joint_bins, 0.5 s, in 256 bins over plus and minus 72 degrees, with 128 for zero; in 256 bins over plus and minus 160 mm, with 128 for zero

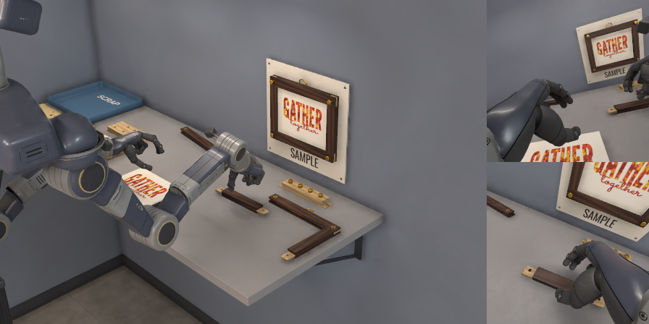R joints -6 43 -1 62 15 -65 12, 664 -60 983, -1 37 -93, 100 2 0, 44, tips 15 17 124, 23 76 125, 6 77 125, -10 41 66, -22 39 59. L joints -2 -6 2 116 17 -37 9, 517 146 1048, 57 -36 -74, -82 -20 -54, 44, tips 15 -17 125, 24 -76 125, 7 -76 125, -10 -40 66, -21 -39 59. Torso joints 689. Base. Camera -514 -1364 1964, 60 65 -46, 73 -69 -3

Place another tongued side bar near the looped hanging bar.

129 126 129 121 130 137 123 118 128 128 128 128 128 128 128 128 128 128 128 128 128 128 128 128 128 128 128 128 128 128 116 128 128 128 128 128 128 128 128 128 128 128 128 128 128 128 128 128 128 128
